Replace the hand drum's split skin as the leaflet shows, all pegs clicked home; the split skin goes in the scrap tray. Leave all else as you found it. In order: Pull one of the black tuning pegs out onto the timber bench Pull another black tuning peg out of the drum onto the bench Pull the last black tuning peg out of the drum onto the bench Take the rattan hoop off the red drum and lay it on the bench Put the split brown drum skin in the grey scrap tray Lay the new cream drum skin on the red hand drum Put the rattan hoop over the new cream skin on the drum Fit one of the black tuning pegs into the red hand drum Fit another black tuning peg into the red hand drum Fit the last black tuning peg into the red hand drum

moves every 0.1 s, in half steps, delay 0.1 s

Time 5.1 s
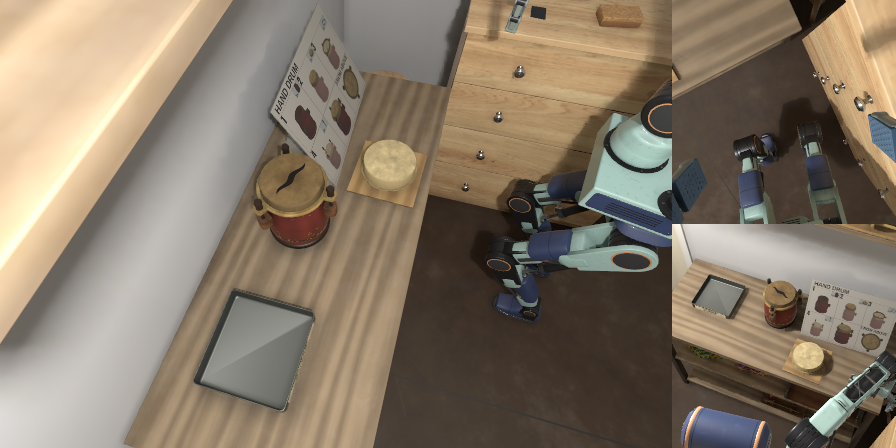C561 R609656477501600500547500588138e674577419

hold
B500501500
B502504501
B504507502
B505511504
B506515505
B508518506
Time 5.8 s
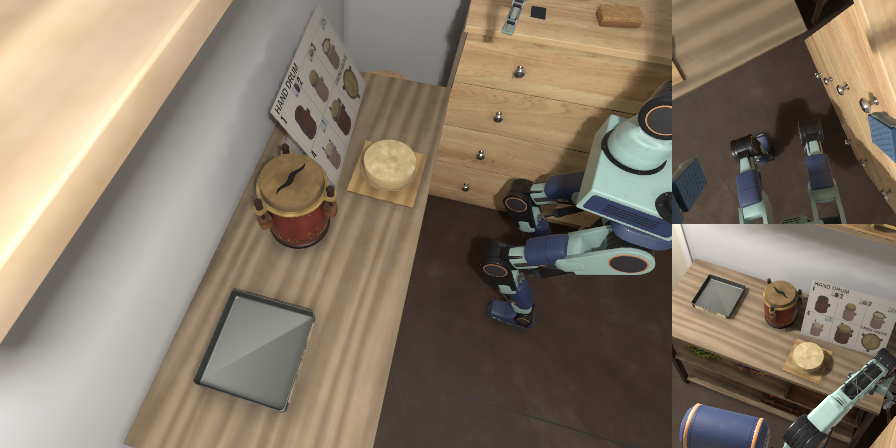C561 R606656474501600500546500589138e672577417

B510521506
B512524507
B513527508
B514530509
B515532510
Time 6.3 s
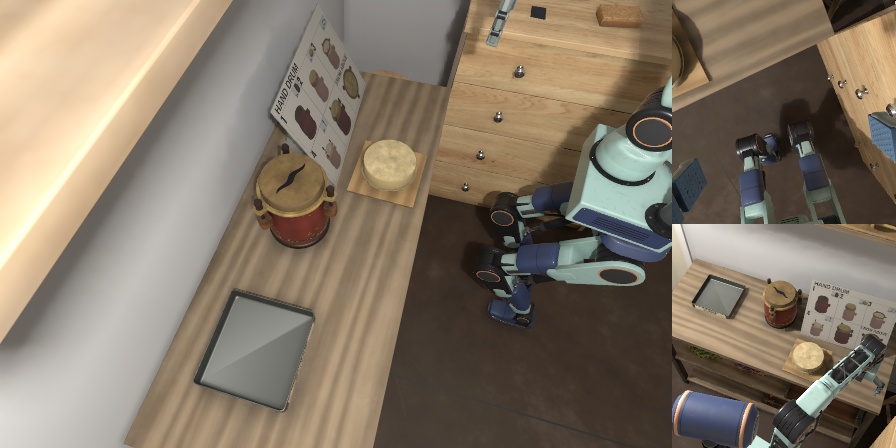C561 R594656464501600500544500590138e661577408

B515533511
B516536511
B517536511
B517538512
B518539512
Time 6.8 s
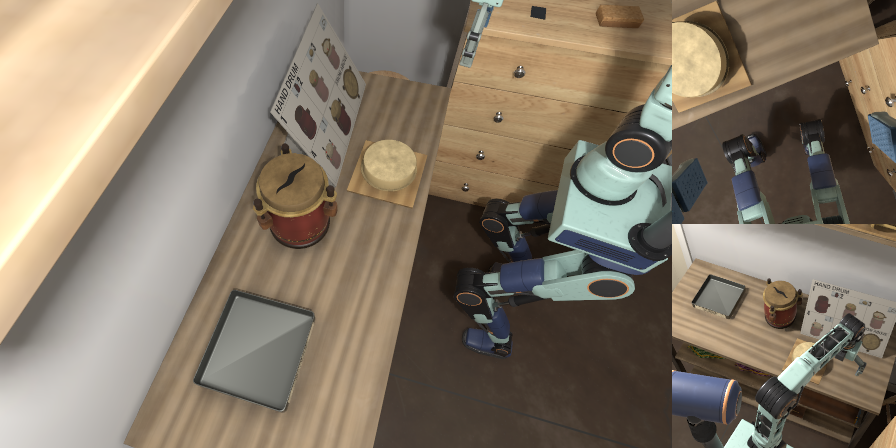C561 R576656447501600500540500592138e645577394

B518540512
B518539512
B518539512
B518538512
B517537512
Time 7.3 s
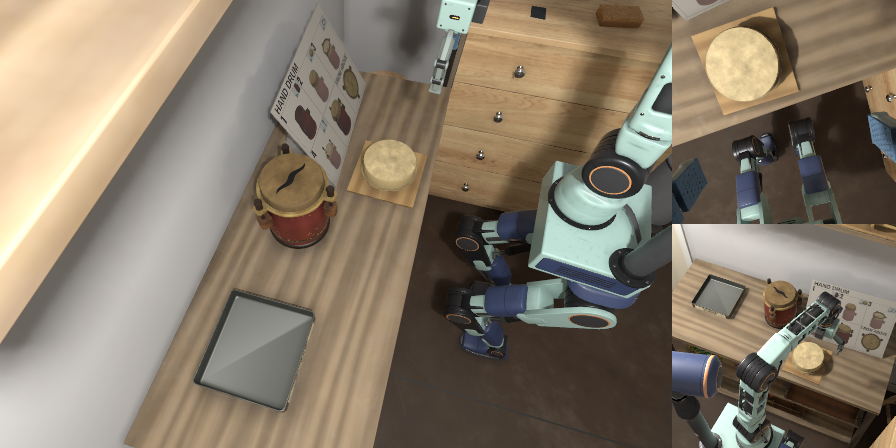C561 R556656427501600500536500593138e627577378

B516535511
B516534511
B515532510
B513529509
B512527508
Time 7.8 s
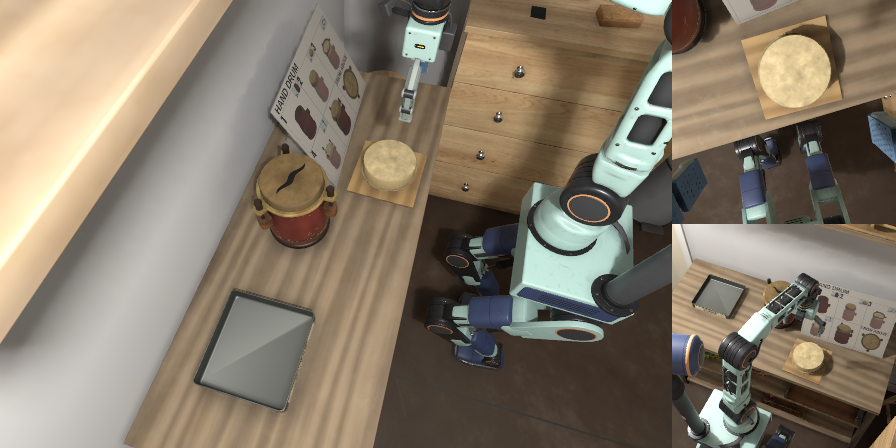C561 R537656407501600500532500595138e610577359

B511524507
B510521507
B508518506
B507514504
B505511503
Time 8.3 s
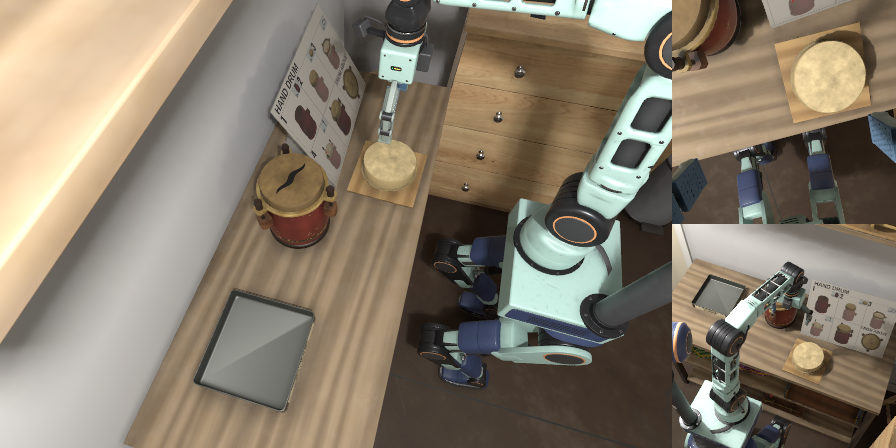C561 R527656396501600500529500596138e602577351

B503507502
B502504501
hold
hold
hold
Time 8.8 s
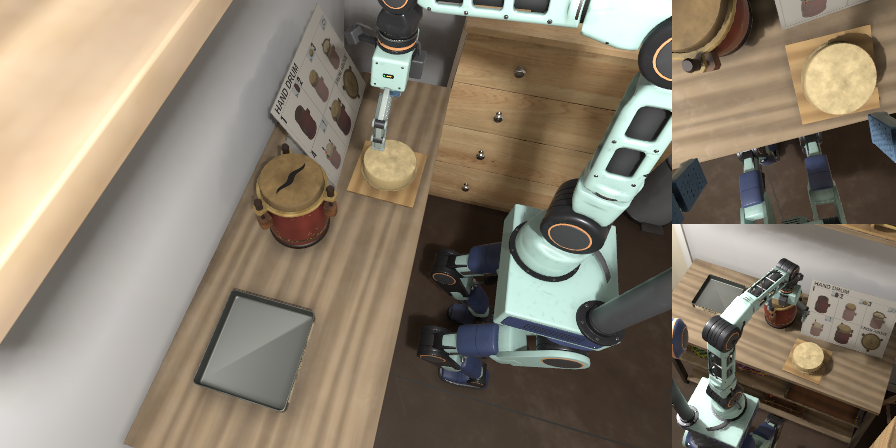C561 R524656392501600500529500596138e600577348

R480476504500514500460
R458456508500530500460
R428468514500540500460
R405492520500544500460
R393512523500546500460
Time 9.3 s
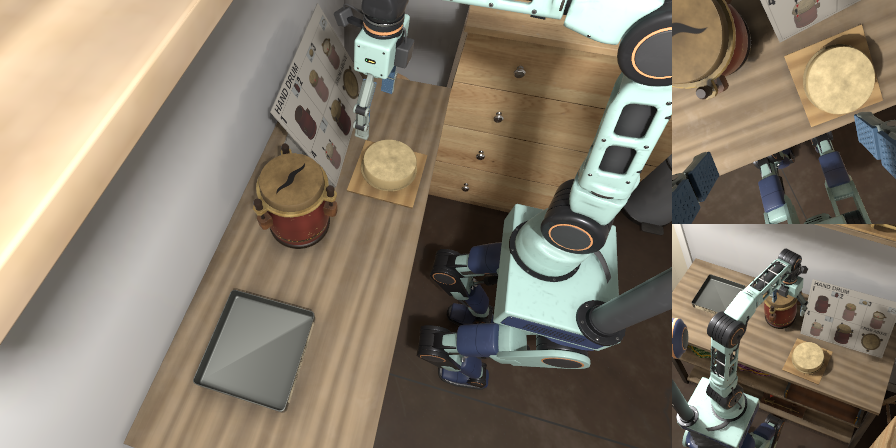C561 R516650394501600500546500589115e593579352

R395526522500548500460
R398536521501550503460
R401544520501548503460
R405550520501546503460
R411556518501546503460
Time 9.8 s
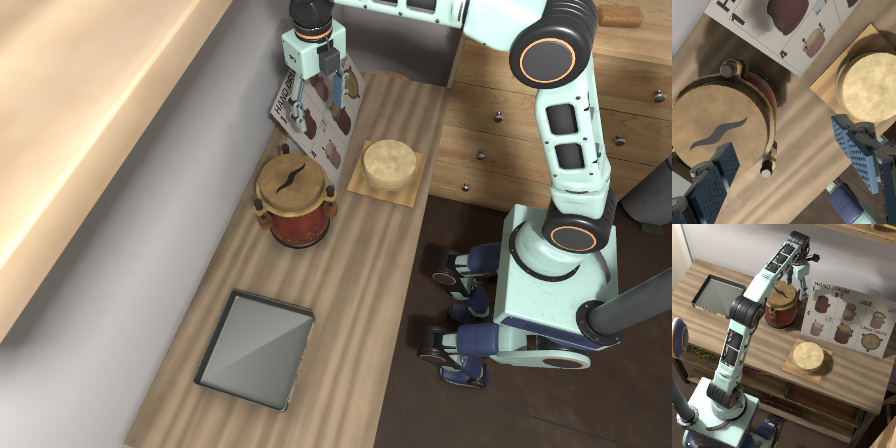C561 R488657400501600500580499560082e567590363

R426560514501542503468
R440560513501538503500
R460556509501532503500
R477550506501524503500
R490530502501514503500
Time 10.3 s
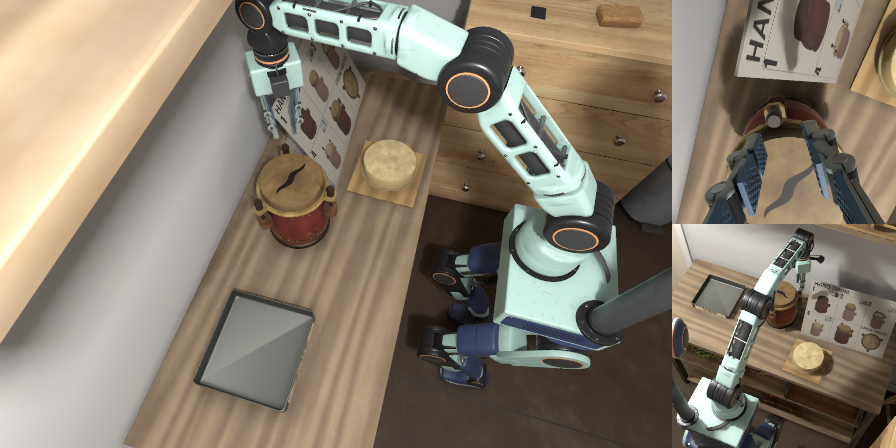C561 R470672403501600500596499526037e550605367

R497510501
hold
hold
R498522499
R496542498498500499500
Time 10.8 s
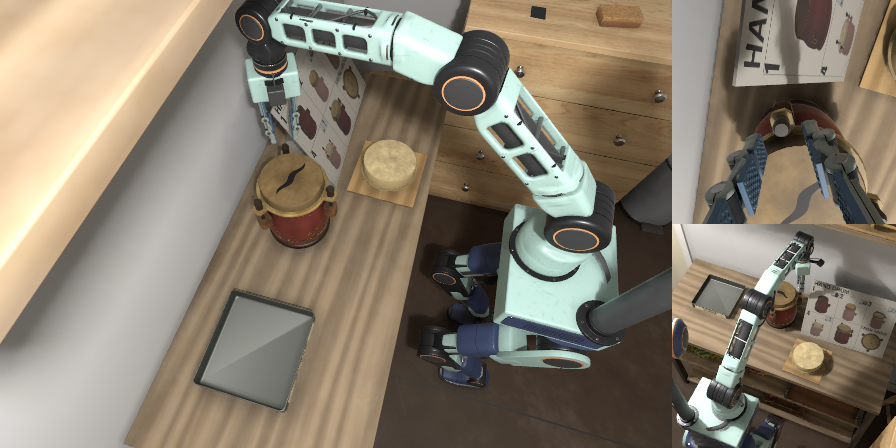C561 R469676404500600500598500520037e549606367

R496548500
R497540501
R500522500
hold
R500500500
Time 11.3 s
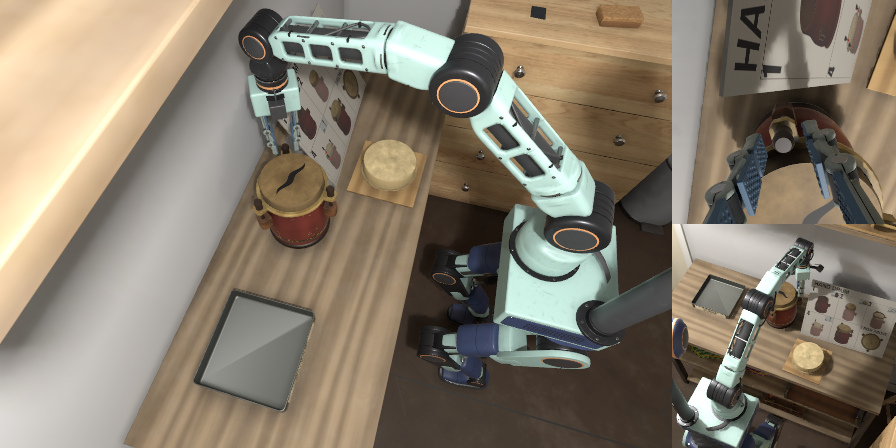C561 R468686404500600499598500520037e548608368

R500500500500500500464
hold
hold
hold
hold
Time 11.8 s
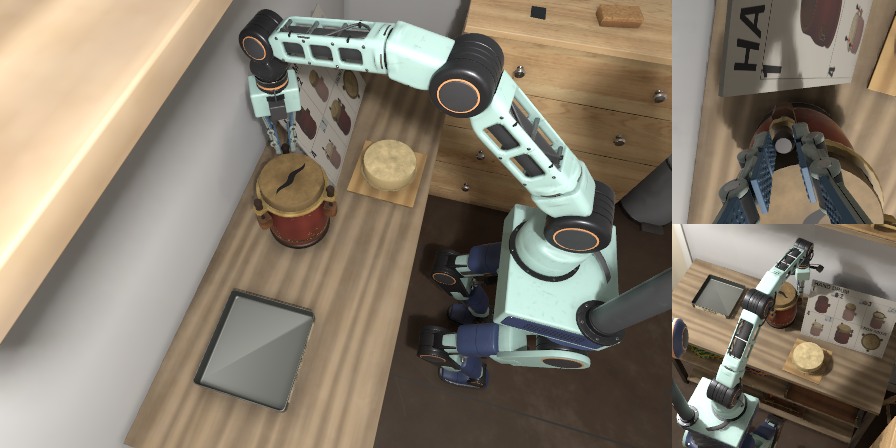C561 R468686404500600499598500520018e548608368

hold
hold
hold
R500498500502472501500
R500496500502446501500
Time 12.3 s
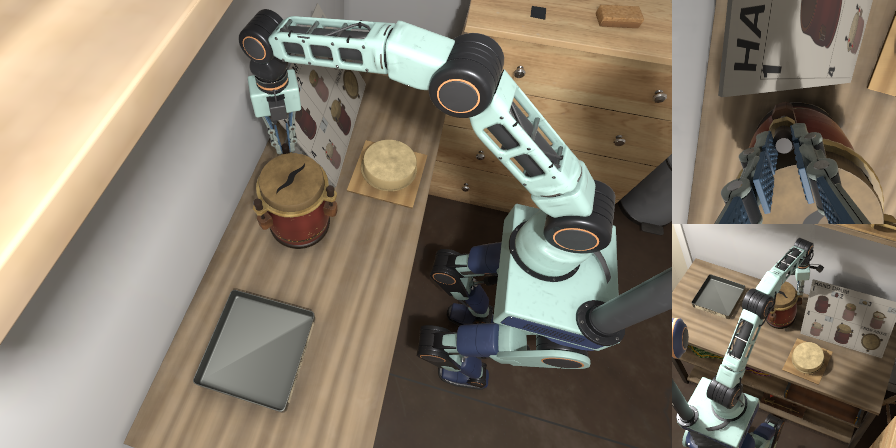C561 R468686404500600500597500523017e548607368

R499494502500436500500
R499494502500446500500
R499492502500498500500
R499492502502554501500
R499490502502582501500
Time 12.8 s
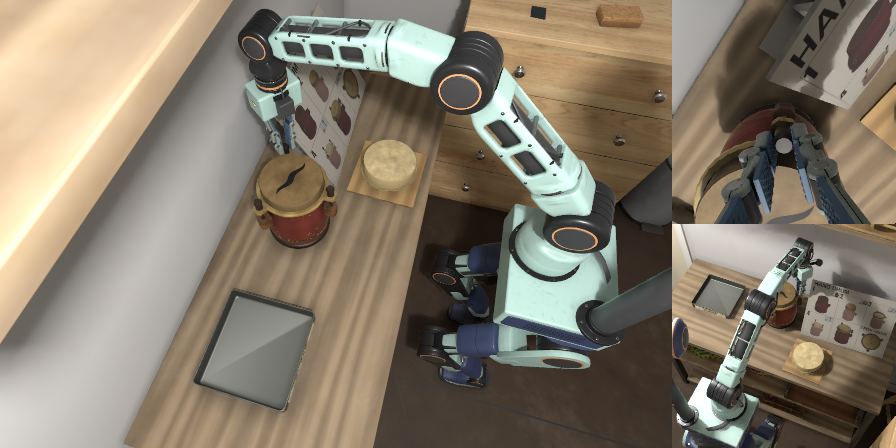C561 R468686404501600499584500554017e548608369

R500490500501588503500
R500490500499586502500
R500490500500574500500
R500492500502506501500
R502490501502436501500
